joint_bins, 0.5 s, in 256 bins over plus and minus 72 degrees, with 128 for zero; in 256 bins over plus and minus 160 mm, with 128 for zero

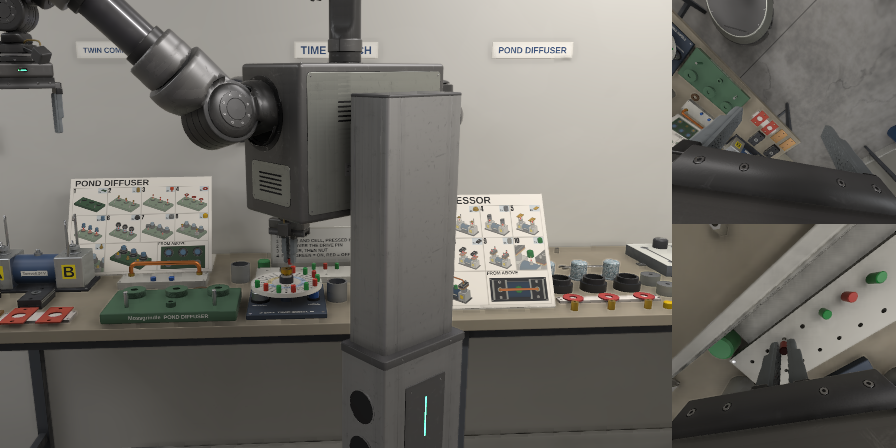R joints 86 21 -125 75 -54 5 27, 578 -245 53, 0 -1 -100, -87 -48 0, 11. L joints -14 136 18 107 -73 42 127, 418 477 480, 0 0 -100, 0 100 0, 110. Torso joints 827. Base. Camera -899 822 587, 74 -63 -23, -64 -77 0

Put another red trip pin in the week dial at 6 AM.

133 122 138 155 116 117 157 0 128 128 128 128 128 128 128 255 129 128 128 128
